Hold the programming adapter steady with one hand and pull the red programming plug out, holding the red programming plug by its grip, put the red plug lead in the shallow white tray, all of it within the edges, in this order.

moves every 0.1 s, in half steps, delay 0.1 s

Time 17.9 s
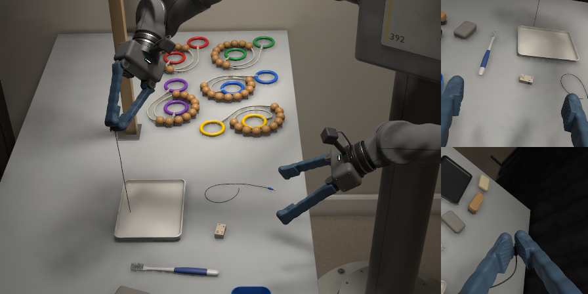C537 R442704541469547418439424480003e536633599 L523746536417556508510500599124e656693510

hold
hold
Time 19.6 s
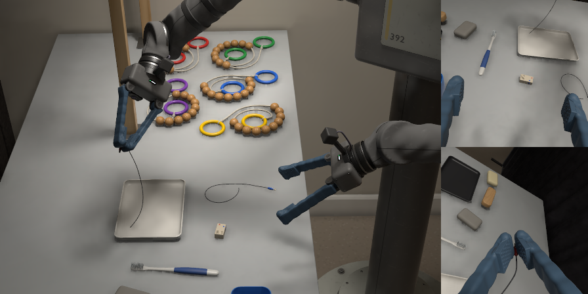C537 R444722547470547417426434490003e530638598 L523746536417556508510500599124e656693510

R507610558490512465500
R510610554490512467500e450576491
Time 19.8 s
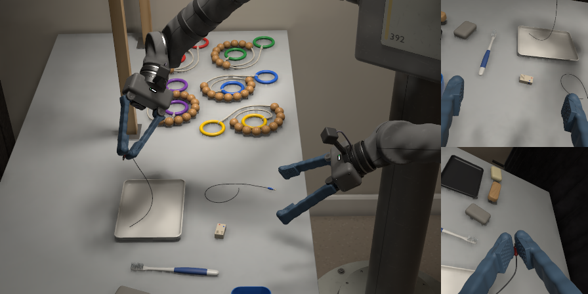C537 R444731551471547416419442495003e525642598 L523746535417556508510500599124e656693510

R520612546489510470500e460582487
R528614534491508473500e468590481
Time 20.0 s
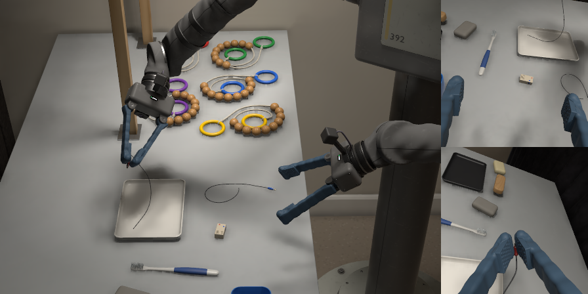C537 R445739556473547416414449499003e521648597 L523746536417556508510500599124e656693510

R536614519491506478500e487602471
R544612505491506480500e495600472
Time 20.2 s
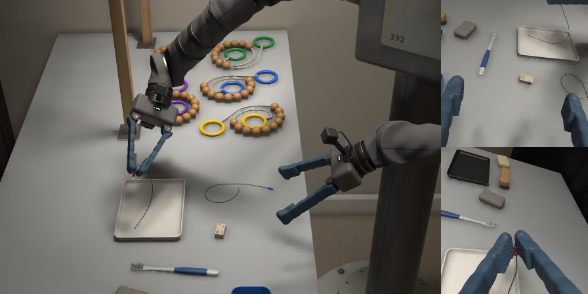C537 R447749558475547415410456502003e518655596 L523746535417556508510500599124e656693510

R547612489493504483500
R544606477492504486500e509596475
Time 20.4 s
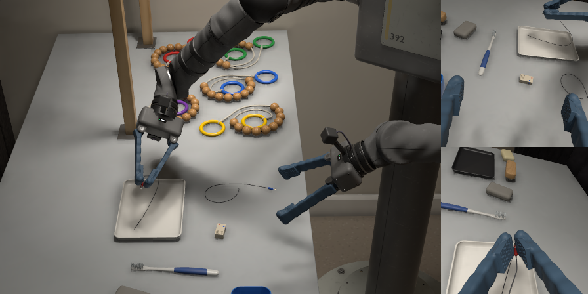C537 R451758559476546415408461505003e517663593 L523746535418556508510500599124e656693510

R537596469493502490500e519596472
R531584465494500492500e521586478
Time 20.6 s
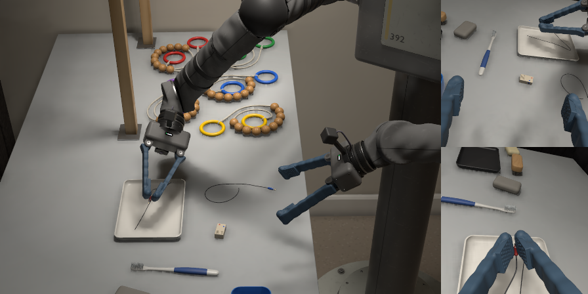C537 R454766557477545414407465506003e517670592 L523746536418556508510500599124e656693510

R522566469
R516548476497500497500
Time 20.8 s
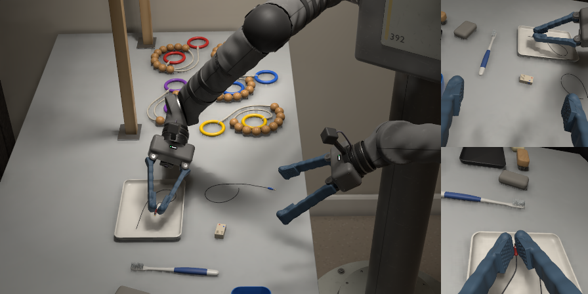C537 R457773554478544413406467507003e519678589 L523746535418556508510500599124e656693510

R509528485
R503514492
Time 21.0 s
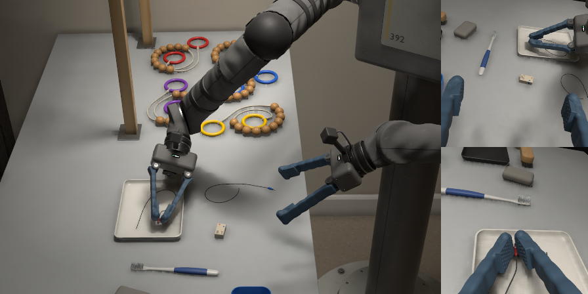C537 R458777552479544413406468507003e520682589 L523746536418556508510500599124e656693510

hold
hold
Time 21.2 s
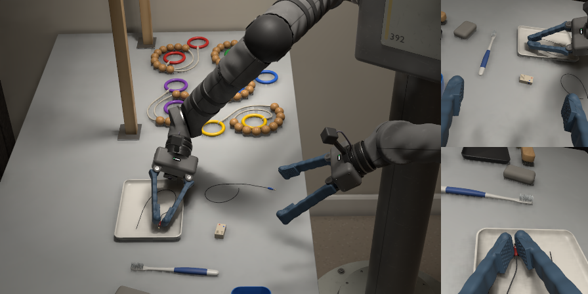C537 R458778551479543413406468507003e520684589 L523746536418556508510500599124e656693510

hold
R500500500500500500510
R500500500500500500508
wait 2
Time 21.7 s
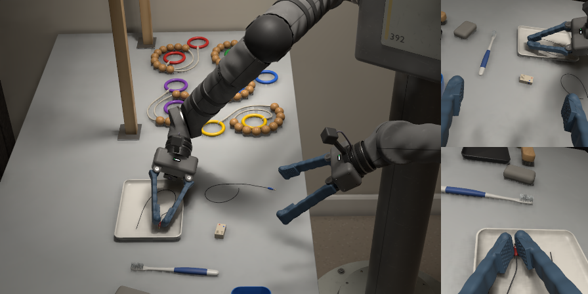C537 R458778551479544413406468507003e520684589 L523746535417556508510500599124e656693510

hold
hold
